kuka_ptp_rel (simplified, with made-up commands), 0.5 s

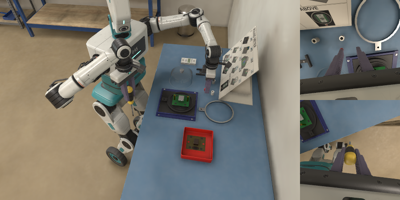R joints 137 59 -93 112 -52 114 -113, 320 -270 288, 0 1 -100, -11 -99 -1, 29. L joints 106 30 -106 82 -75 84 -108, 528 164 73, 0 -1 -100, 39 -92 0, 41. Torso joints 322. Base. Camera 829 -788 1057, -40 53 -75, 82 56 -5

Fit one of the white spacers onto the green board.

R: GRIP(0.0)
L: PTP_REL {A1 -3.14, A2 1.24, A3 -0.77, A4 -5.72, A5 -1.71, A6 -1.40, A7 -7.25}
